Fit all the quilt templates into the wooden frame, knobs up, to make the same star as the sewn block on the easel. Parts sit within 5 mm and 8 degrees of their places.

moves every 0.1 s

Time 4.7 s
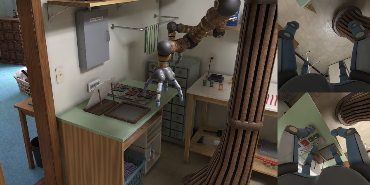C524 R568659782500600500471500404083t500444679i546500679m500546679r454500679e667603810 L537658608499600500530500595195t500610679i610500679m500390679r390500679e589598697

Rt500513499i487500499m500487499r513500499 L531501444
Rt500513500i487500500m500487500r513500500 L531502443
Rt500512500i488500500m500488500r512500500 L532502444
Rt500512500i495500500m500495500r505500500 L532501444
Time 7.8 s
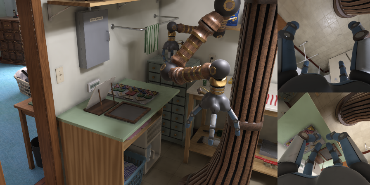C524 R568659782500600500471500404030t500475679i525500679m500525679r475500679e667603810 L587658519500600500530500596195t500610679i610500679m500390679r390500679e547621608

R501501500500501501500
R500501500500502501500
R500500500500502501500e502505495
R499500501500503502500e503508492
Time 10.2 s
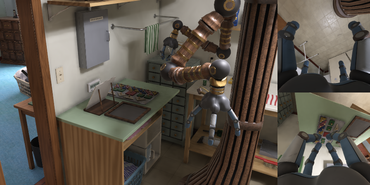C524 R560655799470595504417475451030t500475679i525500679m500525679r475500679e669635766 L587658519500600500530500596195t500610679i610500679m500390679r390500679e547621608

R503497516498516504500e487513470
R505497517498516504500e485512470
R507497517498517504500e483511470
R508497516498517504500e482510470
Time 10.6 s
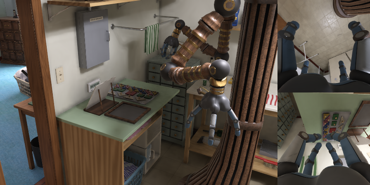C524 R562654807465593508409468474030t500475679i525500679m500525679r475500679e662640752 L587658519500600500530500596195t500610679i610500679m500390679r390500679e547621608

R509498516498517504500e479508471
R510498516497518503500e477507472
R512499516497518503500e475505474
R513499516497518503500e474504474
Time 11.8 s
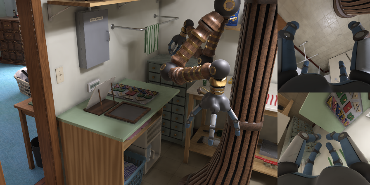C524 R579653825463591519426458553030t500475679i525500679m500525679r475500679e624641723 L587658519500600500530500596195t500610679i610500679m500390679r390500679e547621608

R518503507495517502500e467491491
R519504507494516501500e467489494
R520505507494516500500e468488497
R522506507495516500500e468488498
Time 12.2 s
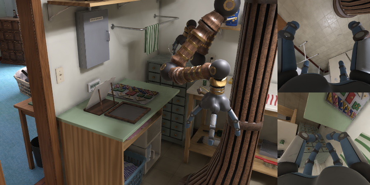C524 R588655828466592520443463573030t500475679i525500679m500525679r475500679e610636721 L587658518500600500530500596195t500610679i610500679m500390679r390500679e547621608

R523507507496515499500e469487500
R525507507496514498500e470486503
R527508506495514497500e471485506
R528509505495514496500e472485508
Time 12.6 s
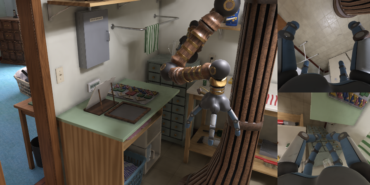C524 R599658830472594520460470586030t500475679i525500679m500525679r475500679e596630722 L587658518500600500530500596195t500610679i610500679m500390679r390500679e547621608

R529509505496513495500e474485509
R529508504496512494500e475485511
R529508502495511494500e477484513
R528507500495510494500e479484514
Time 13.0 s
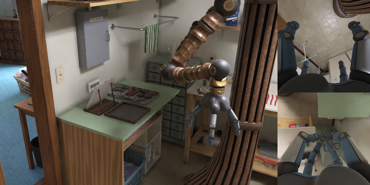C524 R611661831482597517474479594030t500475679i525500679m500525679r475500679e585623728 L587658518500600500530500596195t500610679i610500679m500390679r390500679e547621608

R528507499495509494500e481485514
R526506498495508494500e483486515
R523504497495507495500e484486514
R521504496495506495500e486487514
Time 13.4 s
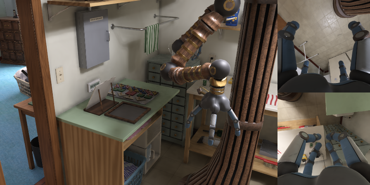C524 R622663830491599511484487598030t500475679i525500679m500525679r475500679e578617735 L587658519500600500530500596195t500610679i610500679m500390679r390500679e547621608

R520504496495506496500e488488513
R518503496496505496500e489489513
R516502496496504496500e490489511
R513501495496504497500e492490510
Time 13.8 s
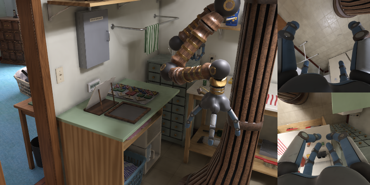C524 R629664828497600505491494599030t500475679i525500679m500525679r475500679e573612741 L587658519500600500530500596195t500610679i610500679m500390679r390500679e547621608

R512501496497504498500e494491509
R510501496497503498500e494493508
R509501497497502498500e495494507
R507501498e496495506
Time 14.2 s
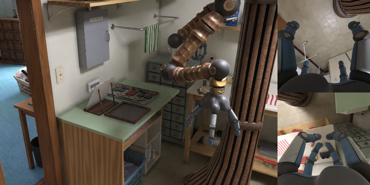C524 R633664826499600501495499600030t500475679i525500679m500525679r475500679e571608745 L587658519500600500530500596195t500610679i610500679m500390679r390500679e547621608

R505501498499501499500e497496504
R504501499499501499500e498498502
hold
hold
hold
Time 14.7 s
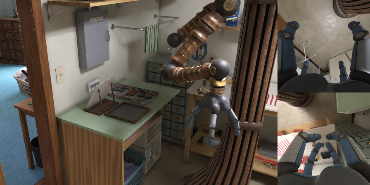C524 R634664826500600500496500600030t500475679i525500679m500525679r475500679e570607746 L587658519500600500530500596195t500610679i610500679m500390679r390500679e547621608

B501500503
B505502512
B510505526
B516508540
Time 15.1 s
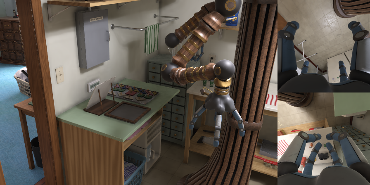C524 R626664825500600500492500600030t500475679i525500679m500525679r475500679e564607743 L591658516500600500526500597195t500610679i610500679m500390679r390500679e547621604

B521510552
B525512562
B527514568
B527514571
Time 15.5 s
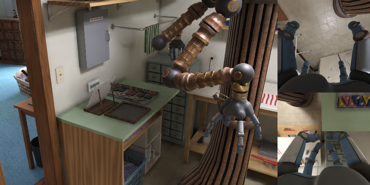C524 R579664813500600500471500596030t500475679i525500679m500525679r475500679e540607723 L608658504500600500505500600195t500610679i610500679m500390679r390500679e548621583

B527514572
R503500499 B526514569
B524513563
B521510554
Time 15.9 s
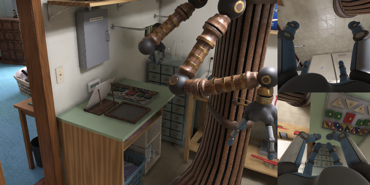C524 R538664792500600500453500588030t500475679i525500679m500525679r475500679e517607695 L629658495500600500485500599195t500610679i610500679m500390679r390500679e554621561

B517508543
B511505530
B505503516
hold
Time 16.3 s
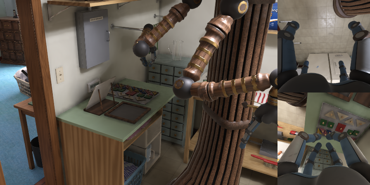C524 R523664782500600501446500584030t500475679i525500679m500525679r475500679e508607681 L637658493500600500477500597195t500610679i610500679m500390679r390500679e558621550

hold
hold
hold
hold
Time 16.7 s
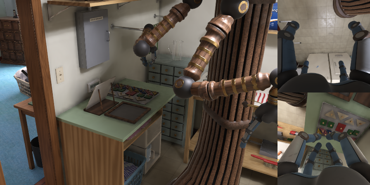C524 R524664783500600500446500584030t500475679i525500679m500525679r475500679e508607681 L637658494500600500477500597195t500610679i610500679m500390679r390500679e558621551

hold
hold
hold
hold
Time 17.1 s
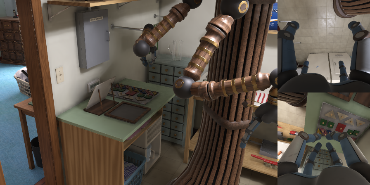C524 R524664783500600500446500584030t500475679i525500679m500525679r475500679e508607681 L637658493500600500477500597195t500610679i610500679m500390679r390500679e558621551

R501504500e500503500 L501504500e500503500
R501510500e500508500 L501510500e500508500
R501515501e500514500 L501515501e500515500
R501519501e500519500 L501519501e499519500
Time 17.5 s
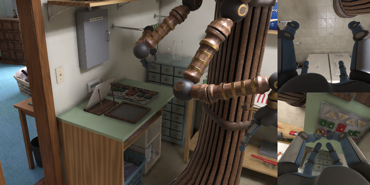C524 R524669783500600500446500584030t500475679i525500679m500525679r475500679e508611681 L637663493500600500477500597195t500610679i610500679m500390679r390500679e558625551

R501524500e501521499 L501524501e499521501
R501527500e501522499 L501527500e499521502
R501524501e500521500 L501524500e500521501
R501522501e500521500 L501522500e500521501
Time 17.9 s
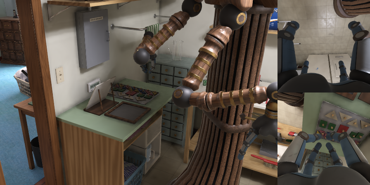C524 R524679783500600500446500584030t500475679i525500679m500525679r475500679e509620681 L637674493500600500477500597195t500610679i610500679m500390679r390500679e558634551

R501520500e500520500 L501520501e500520500
R501521500e500520499 L501521501e499520500
R501522500e500520500 L501521500e499520500
R501521500e500520500 L501520500e500520500
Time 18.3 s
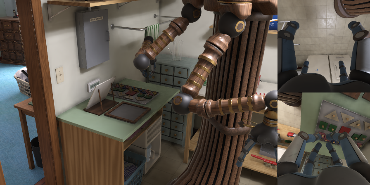C524 R524689783500600500446500584030t500475679i525500679m500525679r475500679e509629681 L637683493500600500477500597195t500610679i610500679m500390679r390500679e558643551

R501520500e500520500 L501520500e500520500
R501521501e500520500 L501521501e500520500
R501521501e500520500 L501522501e499520500
R501521501e499520500 L501521500e500520500
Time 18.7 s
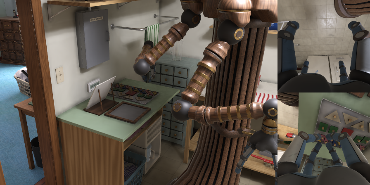C524 R524696783500600500446500584030t500475679i525500679m500525679r475500679e509638681 L637690494500600500477500597195t500610679i610500679m500390679r390500679e558652551

R501520500e499520500 L501520500e500520500
R501520500e500520500 L501520501e500520500
R501521500e500520500 L501521501e500520500
R501521501e500520500 L501521500e500520500
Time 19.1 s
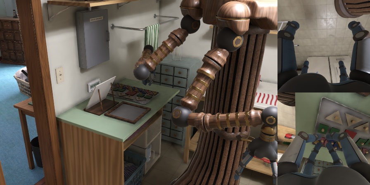C524 R524706783500600500446500584030t500475679i525500679m500525679r475500679e509647681 L637700494500600500477500597195t500610679i610500679m500390679r390500679e558661552

R501520501e499519500 L501520500e500520499
R501517500e498519500 L501517500e500520498
R501511500e498516501 L501511501e500516498
R501505500 L501506501e500508499
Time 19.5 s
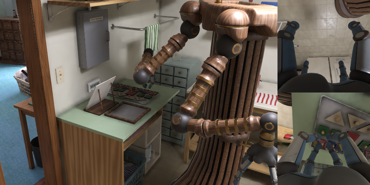C524 R524712783500600500446500584030t500475679i525500679m500525679r475500679e508655681 L637706494500600500478500597195t500610679i610500679m500390679r390500679e558669551

hold
hold
hold
R501502501 L501501500
R501501501
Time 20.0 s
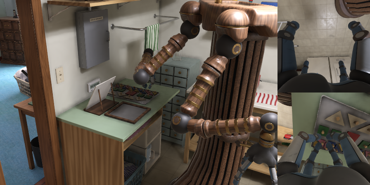C524 R524712783500600500446500584030t500475679i525500679m500525679r475500679e508656681 L637706493500600500477500597195t500610679i610500679m500390679r390500679e558670551

R499493502500503500500e489488502
R496483504500506500500e475474506
R487472510500516500500e467464513
R479464517500527500500e467460519
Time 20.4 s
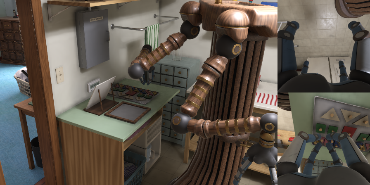C524 R519703786500600500462500593030t500475679i525500679m500525679r475500679e499646684 L637706493500600500477500597195t500610679i610500679m500390679r390500679e558670551

R472469523500535500500e470459521
R470483525500539500500e474462521
R468494525500540500500e479466520
R468499525500540500500e483470520
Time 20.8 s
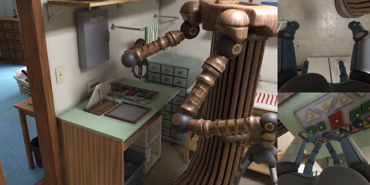C524 R506695797500600499520501598030t500475679i525500679m500525679r475500679e488629694 L637706493500600500477500597195t500610679i610500679m500390679r390500679e558670551

R468501526501540500500e487473520
R468501526501541500500e489475520
R468501524501540500500e491477521
R469501524501539501500
